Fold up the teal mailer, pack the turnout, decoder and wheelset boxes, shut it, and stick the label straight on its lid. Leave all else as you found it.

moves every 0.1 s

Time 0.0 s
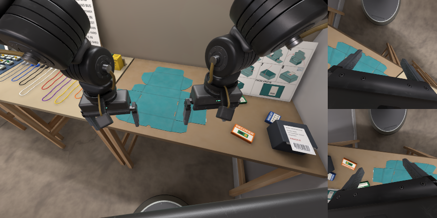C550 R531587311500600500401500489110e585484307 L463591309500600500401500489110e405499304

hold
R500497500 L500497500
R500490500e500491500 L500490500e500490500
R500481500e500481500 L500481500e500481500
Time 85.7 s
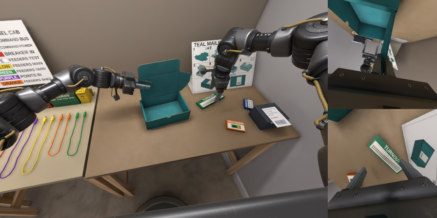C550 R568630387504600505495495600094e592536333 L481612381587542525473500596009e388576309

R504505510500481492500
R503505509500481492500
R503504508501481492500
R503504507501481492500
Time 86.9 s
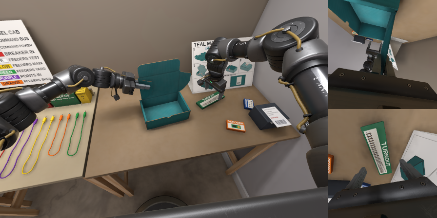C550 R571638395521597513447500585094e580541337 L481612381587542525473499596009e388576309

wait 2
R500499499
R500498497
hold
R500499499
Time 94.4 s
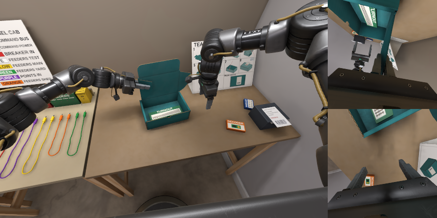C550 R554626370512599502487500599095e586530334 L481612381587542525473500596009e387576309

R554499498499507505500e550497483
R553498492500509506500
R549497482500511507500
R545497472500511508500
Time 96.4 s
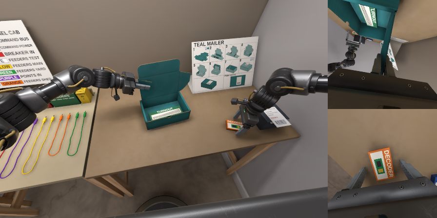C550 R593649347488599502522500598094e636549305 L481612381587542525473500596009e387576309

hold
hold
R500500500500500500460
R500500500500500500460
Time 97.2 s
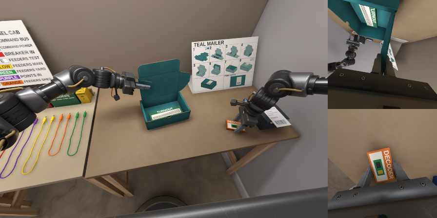C550 R593652347488599503522500598055e636550306 L481612381587542525473500596009e387576309

R499500500500500500490
R499500500500500500490
R500500500500500500490
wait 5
R499477501
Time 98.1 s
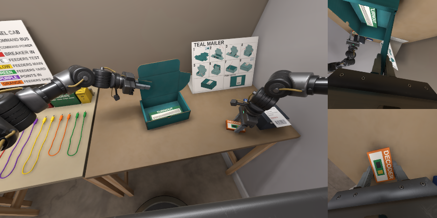C550 R593652347488599503522500598054e636550306 L481612381587542525473500596009e388576309

R499454501
R498440502e504469491
R494443503499499500500
R484455513499494500500
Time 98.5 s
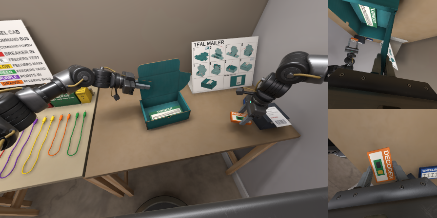C550 R592632348488599503522499598054e637540303 L481612381587542525473499596009e387576310

R472470523499488500500
R461485533499484500500
R455495536500483499500
R452500536500482500500
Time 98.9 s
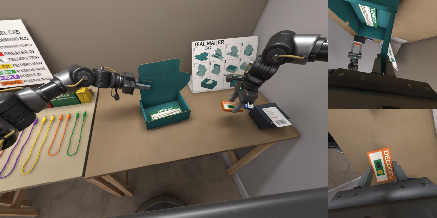C550 R579624359488599500503501600054e624534315 L481612381587542525473500596009e387576309

R451500533501482500500
R448500526501485500500
R444501518501489500500
R442502509500492500500
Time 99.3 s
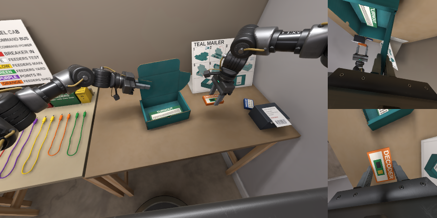C550 R558624369488599498482500598054e605534328 L481612381587542525473500596009e387576309

R441501505500492500500e454498519
R441501503500492500500e452498517
R441502502500492500500e453500514
R440502500500495501500e452503512
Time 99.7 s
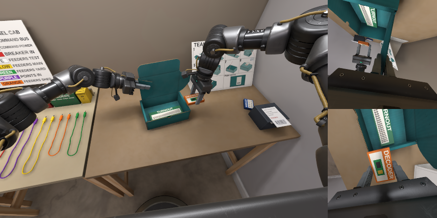C550 R535625371489599496471501596054e586534335 L481612381587542525473500596009e388576309

R440504498
R444511496
R450522495
R467538498
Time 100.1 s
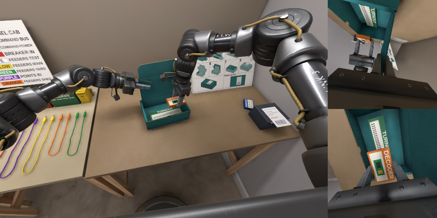C550 R515628369488599496470501595054e568538338 L481612381587542525473500596009e388576309

R485549501
R498544502501500500500
R501531501
R501515500
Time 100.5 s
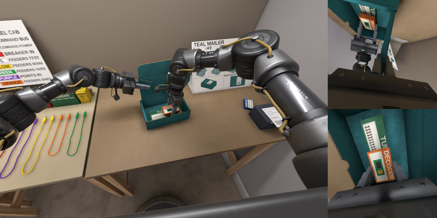C550 R509645369489599496469500595054e562549339 L481612381587542525473500596009e387576309

R500506500
hold
hold
hold
R500500500500500500516
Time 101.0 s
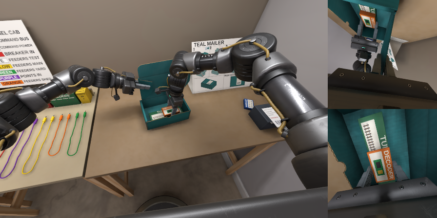C550 R509647369489599496470500595054e562550339 L481612381587542525473500596009e388576309

hold
hold
hold
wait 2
R501478500
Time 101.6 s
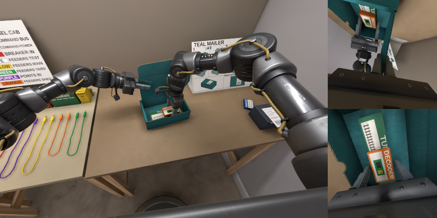C550 R509647369489599497470500595070e562550339 L481612381587542525473500596009e388576309

R503457500
R512448502500501500500
R522458502499503500503
R525474504499509500500
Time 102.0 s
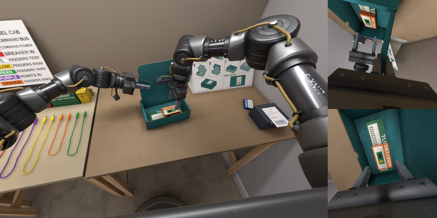C550 R513630370489599497471500596070e568539338 L481612381587542525473499596009e388576309

R524489505500516500506
R527498506500519500500
R535499508500521500500
R540499508499520500500
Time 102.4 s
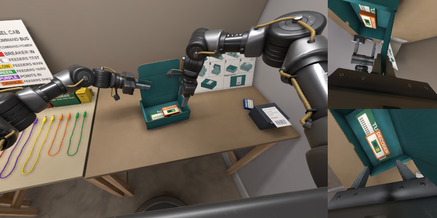C550 R524627372488599499494500600076e579538337 L481612381587542525473500596009e388576309

R542499508500520500505
R542500508500520500500
R541500508500520500503
R540499509500520500500
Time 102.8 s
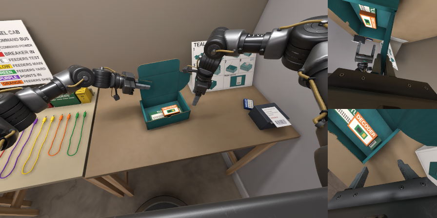C550 R541627375488599503522500598084e592539334 L481612381587542525473500596009e387576309

R540499509500520500500
R542499509500521500500
R542499508500521500505
R542499508500520500500
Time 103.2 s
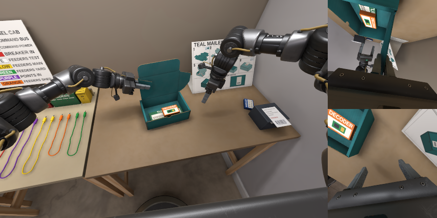C550 R557626379489599506548500588089e602540330 L481612381587542525473500596009e387576309

R541499507500520499500
R538499506500520499500
R535499505500520500500
R534499504500520500500
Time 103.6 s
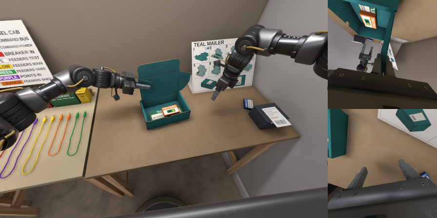C550 R572626381491599508570500571089e610541326 L481612381587542525473500596009e387576309

R534499503500520500500e516498490
R534498502500520500500
R534498502500521500500
R534499502500520499500
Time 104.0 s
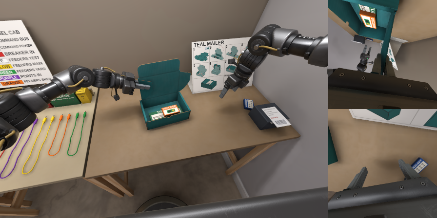C550 R586625382493599510587501549089e616541322 L481612381587542525473500596009e387576309

R534499503500520499500
R534499503500520500500
R534499503500520500500
R534499502500520500500
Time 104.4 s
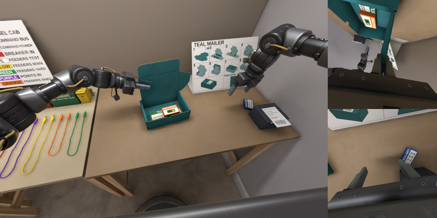C550 R597625383496599512596500526089e621542319 L481612381587542525473500596009e387576309

R533498503500520500500
R534498503500520500500
R533499503500520499500
R528499502500520499500e502498498
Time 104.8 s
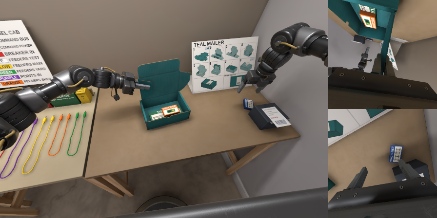C550 R613624384500599512600501495089e623543317 L481612381587542525473500596009e387576309

R522500502500520500500e499495500
R522504502500517500500
R525511501500514499500
R520528501500508499500
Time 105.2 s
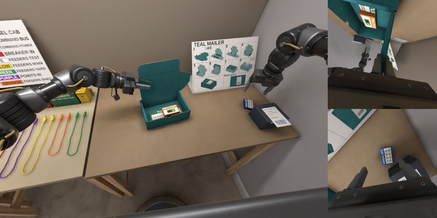C550 R622626385503599512596500472089e623542318 L481612381587542525473500596009e388576309

R513541501
R505534501
hold
hold
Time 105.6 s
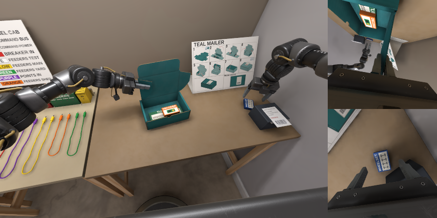C550 R625638385504599511595500469089e622549319 L481612381587542525473500596009e387576309

hold
R500500500
R500507500500500500495
R500520499
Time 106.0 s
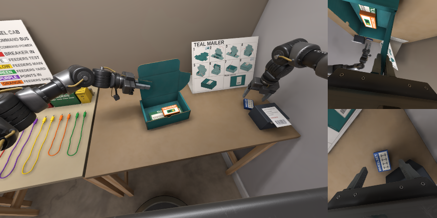C550 R625637385504599512595500469089e622550319 L481612381587542525473500596009e387576309

R499531498500499500500
R500536498
R500528499
R500515500
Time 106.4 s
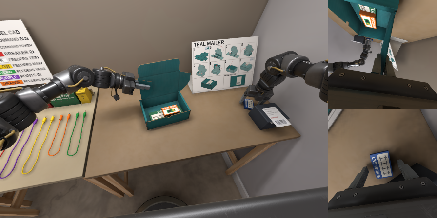C550 R625650384504599511595500470084e620557320 L481612381587542525473500596009e387576309

hold
hold
R500500500500500500460
R500500500500500500460
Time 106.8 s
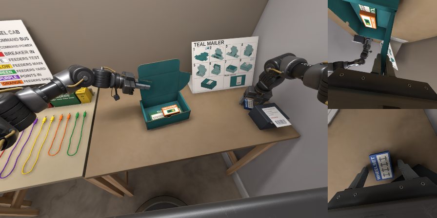C550 R625651384504599512595500470082e620558320 L481612381587542525473500596009e387576309

R500500500500500500460
R500500500500500500460
R500500500500500500460
R500500500500500500490
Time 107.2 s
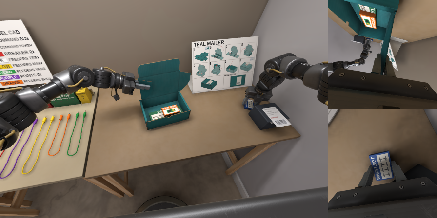C550 R625651384504599512595500470049e620558320 L481612381587542525473500596009e387576309

R500500500500500500490
R500500500500500500490
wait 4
R500478500
R500455500
R498440501
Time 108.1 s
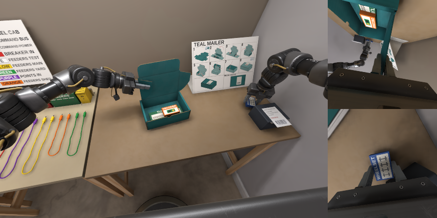C550 R625643384504599512595500470049e622553318 L481612381587542525473500596009e387576309

R494444499
R487455499500496500500
R480470499500492500500
R479485499499486500500e498487500
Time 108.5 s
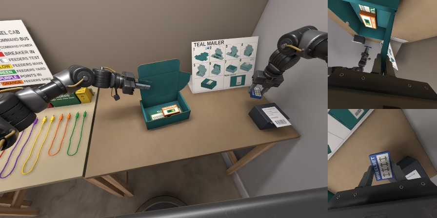C550 R622626384503599512596500473049e624543316 L481612381587542525473499596009e388576309

R480493499499482500500e497489501
R479498498499480500500
R476499498500480501500
R473500498500480501500
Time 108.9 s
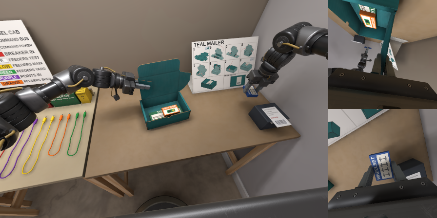C550 R612624383500599512600500500049e623540317 L481612381587542525473500596009e387576309

R472500498500480501500
R471500498500480500500
R471500498500479500500
R470500498500479500500
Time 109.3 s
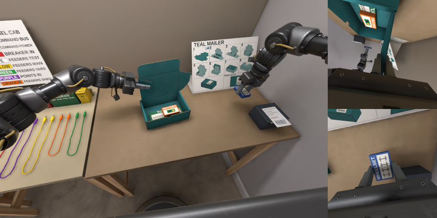C550 R601624382497599512596500528049e621539318 L481612381587542525473500596009e387576309

R471500497500480500500
R471500497500480500500
R471500498500480500500
R471500498500480501500
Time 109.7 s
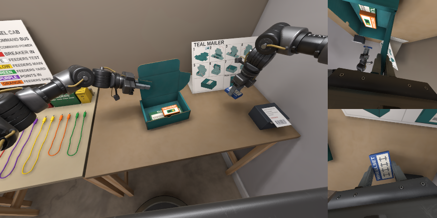C550 R591624381494599511586500551049e618538321 L481612381587542525473500596009e387576309

R471500498500480501500
R470500498500479500500
R471500498500480500500
R472500498500480500500
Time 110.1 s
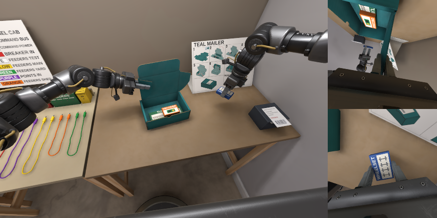C550 R578624380491599508566500575049e613537324 L481612381587542525473500596009e387576309

R474500498500480500500
R476500498500480500500
R477500497499480500500
R474500496499480500500e483495508
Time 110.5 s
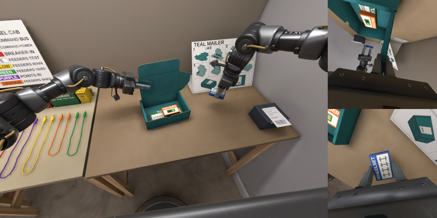C550 R569624380489599506547500589049e608536327 L481612381587542525473500596009e388576309

R469501496500480500500e481493508
R462501494500480500500
R458501492500479500500
R459501491500479500500
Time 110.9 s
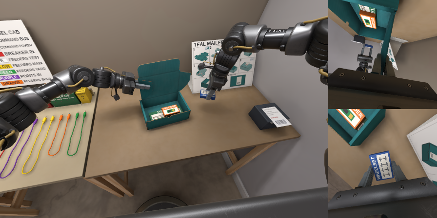C550 R556624378488599502520500598049e599534331 L481612381587542525473499596009e387576309

R463501491500480501500
R465501491500480501500
R467501492500480500500
R469501493500480500500
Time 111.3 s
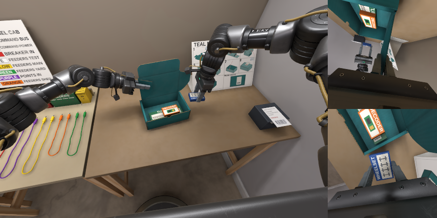C550 R541624374487599499492500600049e589533334 L481612381587542525473500596009e387576309

R470501494500481500500
R463501493500486500500
R454502492500492500500
R447506493
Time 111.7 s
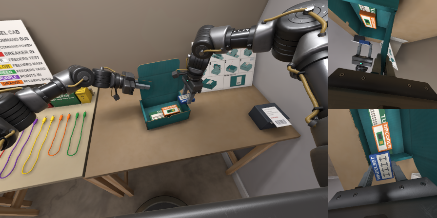C550 R528625371488599496470500595049e577533336 L481612381587542525473500596009e387576309

R448512494
R461528497
R478542500
R492541501
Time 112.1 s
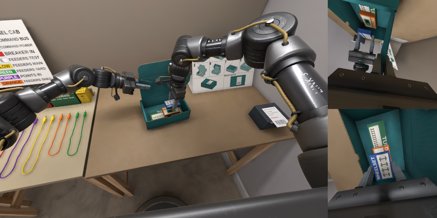C550 R510635369489599496469500595049e564540339 L482612381587542525473500596009e388576309

R498530501
R500515500
hold
hold
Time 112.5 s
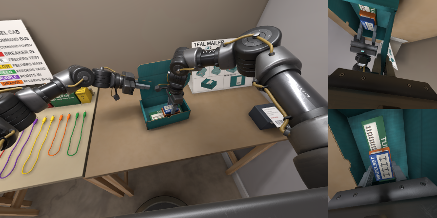C550 R509643369488599496469500595049e562546339 L481612381587542525473500596009e387576309

hold
R501500501500500500515
hold
hold
hold
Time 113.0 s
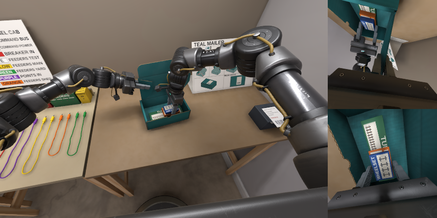C550 R509643369488599496469500595064e562546339 L481612381587542525473500596009e387576309

hold
hold
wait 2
R501479498
R504460496499500501494
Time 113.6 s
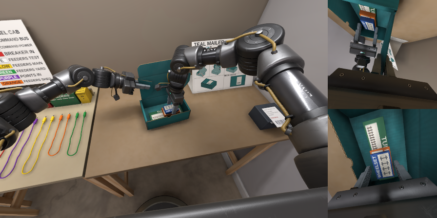C550 R509638369488599496469500595064e563545339 L481612381587542525473500596009e388576309

R511455498499501504500
R520467500497501508483
R529478504496502513500
R534484506495503516489
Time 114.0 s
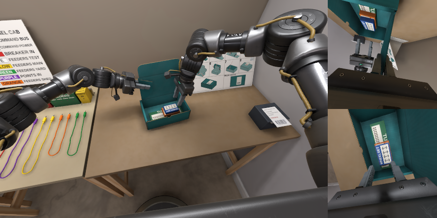C550 R518626369476597493471499596040e577537337 L481612381587542525473500596009e388576309

R537488506495504518500 L501501497
R537488506495503518489 L502501494
R536487507494503519500 L503501492
R533487509495503518489 L504501491499500500500
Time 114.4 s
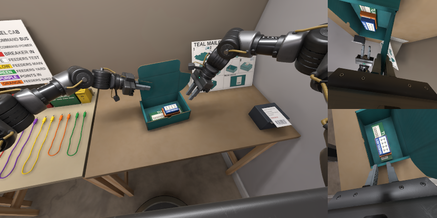C550 R532621372452587488475500597018e599540331 L482612379587542526472499596009e386576308

R531486516496504517500 L504501490
R531485525496505515487 L503501491
R527483534496506514500 L502501494
R520484540497507513500
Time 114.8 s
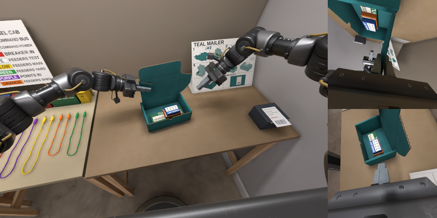C550 R543614383434575488482500598000e607544328 L483612377587542526472499596009e385577307

R507488546498505509500
R496492546
R491494532
R494497514
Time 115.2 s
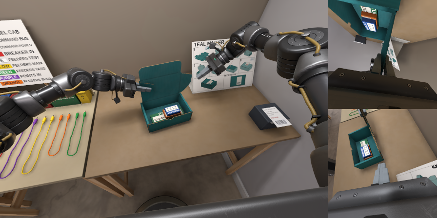C550 R543611397430571489485501599000e590545335 L483612376587542525472500596009e386577307

hold
L501501499
hold
R493501507501500500500
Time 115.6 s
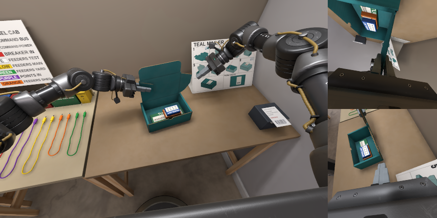C550 R543611397430571489485501599000e589546335 L483612376587542525472499596009e385577307

R484501517501498500500
R473501517
R466500506500498500500
R473501490
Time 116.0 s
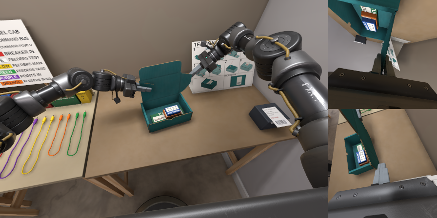C550 R533611401430571488483500599000e577549338 L483612376587542525472500596009e386577307

R492501474
R505500465
R505498461
R495498462 L500501499501499501500
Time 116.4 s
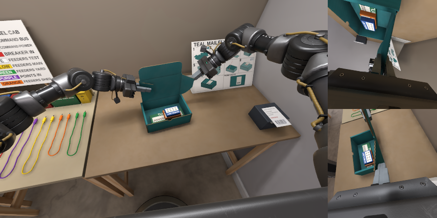C550 R532612389430571489484499599000e594546334 L483612376588542524474499596009e385577307

R483497465 L500501498503499502500
R477498472 L501502495508498504500
R480499478 L503504491513498506500
R488503482 L505505487518499507500
